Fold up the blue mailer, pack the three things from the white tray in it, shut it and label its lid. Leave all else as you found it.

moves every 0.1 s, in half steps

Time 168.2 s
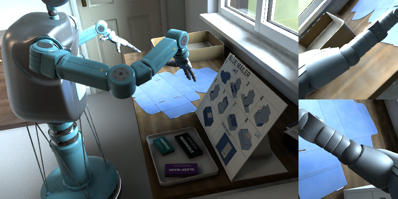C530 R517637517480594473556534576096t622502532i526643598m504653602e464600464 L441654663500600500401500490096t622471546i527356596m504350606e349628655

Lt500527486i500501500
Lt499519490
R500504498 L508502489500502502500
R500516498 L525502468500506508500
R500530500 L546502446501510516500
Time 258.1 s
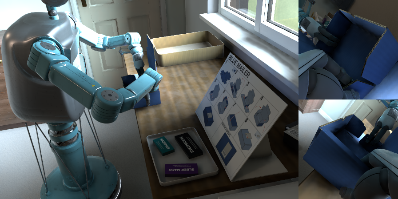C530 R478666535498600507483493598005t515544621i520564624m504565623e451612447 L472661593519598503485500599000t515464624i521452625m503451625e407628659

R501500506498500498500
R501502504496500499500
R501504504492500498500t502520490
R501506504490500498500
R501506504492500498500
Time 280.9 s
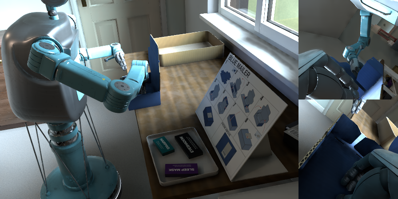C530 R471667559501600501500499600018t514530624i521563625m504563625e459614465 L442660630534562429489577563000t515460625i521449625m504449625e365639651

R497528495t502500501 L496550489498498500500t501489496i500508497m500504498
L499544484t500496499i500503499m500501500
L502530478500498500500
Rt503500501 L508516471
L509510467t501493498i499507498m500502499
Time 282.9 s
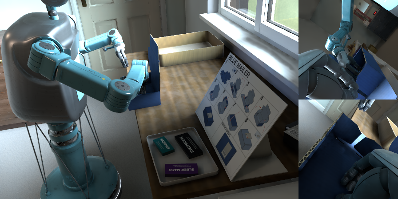C530 R471667559501600500500500600017t515530624i521563625m504563625e459614465 L447649614530585456484550585000t514458623i522449625m504450625e364633657

L509464455529500506500
L510466449533500507500
R497528495i500502500 L514468444537500508500
Rt506500501i500503500 L515472438537500508500e607474528
L515480436539500508500e631512488
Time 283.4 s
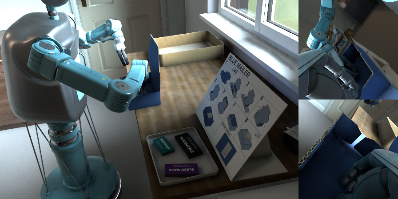C530 R471667559501600500500500600017t515531625i521563625m504563625e459614465 L450640600523597489482515597000t514458623i522449625m504450625e382624668

L522486433539500508500e653530451
L524490433537500508500e656520436
L515492444531500506500e625506440
Rt505499500 L504496462525500505500e584494456
Rt505498500 L499502485522500504500e552482484
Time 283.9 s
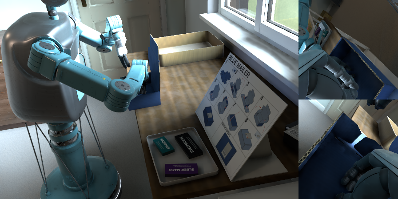C530 R471667559501600499500501600017t515531625i521564625m504563625e459614466 L453638587518597517481486597000t514458623i522449625m504450625e416628654

L497510505520500504500e529470506
L496518520520500504500e516466520
L497522526520500504500e508470520
L497528526518500504500
L497530524516500503500
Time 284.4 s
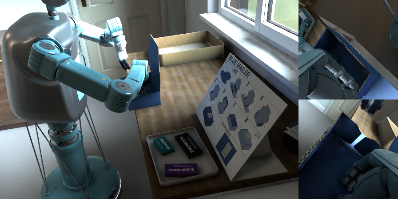C530 R471667560501600500500500600018t515530624i521563625m504563625e459614465 L451643593515592536482467593000t514458623i522449625m504450625e420621657

L496534522516502503500
L498532518514502503500
L500528512510500502500
L501520506506500501500
hold
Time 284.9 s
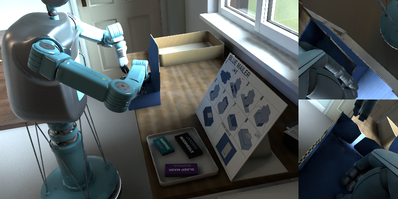C530 R471667560501600500500500600018t515530624i521563625m504563625e459614465 L451649597513589544483458589000t514458623i522449625m504450625e418622658

Ri501502501 L502504500
hold
hold
Rt505500501i500502501
hold
L500500500
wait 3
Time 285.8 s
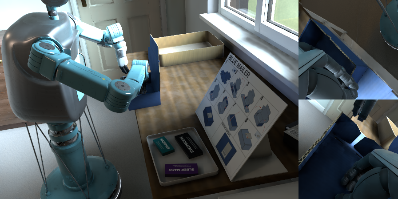C530 R471667559501600500500500600018t515530625i521563626m504563625e459614465 L450649597513589544483458589000t514458623i522449625m504450625e418622658

Le496514491
Le490532478
Ri500502500 Le488544469
Rt504499500 Li500503499e487546465
L500498510494498499500t501500501i500501500m500499501
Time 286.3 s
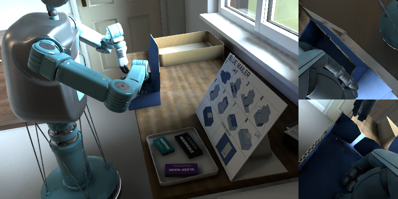C530 R471667559501600500500500600018t515531624i521564625m504563625e459614465 L451650597513589544483458589000t514458623i522449625m504450625e416630652

L497492526482498498500t500508501i501492501m500490501
L491488543470500496500t500517501i501484501m500485501
L487492553456500493500t500518500i500481500m500482500
L485496556451500490500t501512500i499487499m500487500
L485500552455500491500
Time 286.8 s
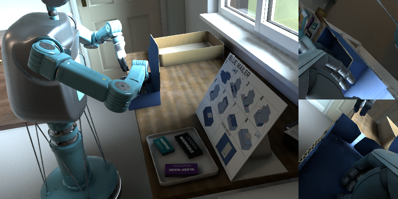C530 R471667559501600500500500600018t515530624i521563625m504563625e459614465 L448648605516597520482483597027t514475624i522433626m504433625e390623668

L491504545459500492500
Rt504500501 L491510545455500491500e392502488
L486512556449500490500e394538458
L481514565443498488500e412552441
L480514567441498488500e441552441
